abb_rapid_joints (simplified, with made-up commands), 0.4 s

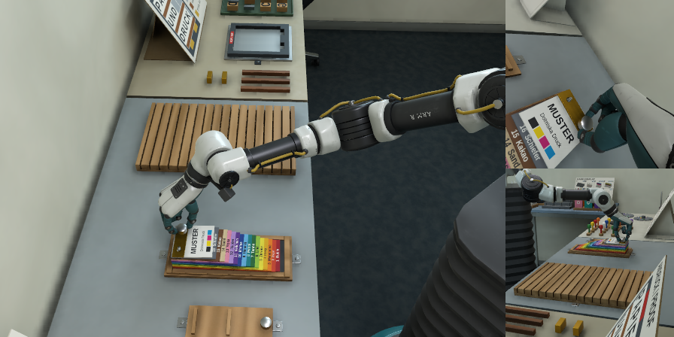R joints 11 49 69 52 -50 -7, 456 -601 884, 0 0 -100, 98 -17 0, 12, tips 16 29 125, 15 66 126, 7 45 70, -10 42 62, -21 41 56. Torso joints 438. Base. Camera 747 58 1853, -41 -54 -74, -79 61 0
MoveAbsJ [11.1,48.7,69.0,51.6,-49.9,-7.3], v10, fine, tool0;
g_MoveTo 11.5;
Set_thumb [16.1,28.7,124.9];
Set_index [15.1,65.6,125.8];
Set_middle [6.5,44.9,69.8];
Set_ring [-10.2,41.5,61.8];
Set_little [-21.4,40.6,55.6];
Set_torso [438.5];
Set_base [0.0,0.0,0.0];

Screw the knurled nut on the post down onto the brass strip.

MoveAbsJ [11.2,48.7,69.0,51.6,-49.9,-7.3], v10, fine, tool0;
g_MoveTo 9.0;
Set_thumb [1.0,31.6,124.6];
Set_index [29.7,62.6,125.5];
Set_middle [6.5,44.8,69.8];
Set_ring [-10.3,41.5,61.0];
Set_little [-21.1,40.7,55.8];
Set_base [-0.1,-0.1,0.0];
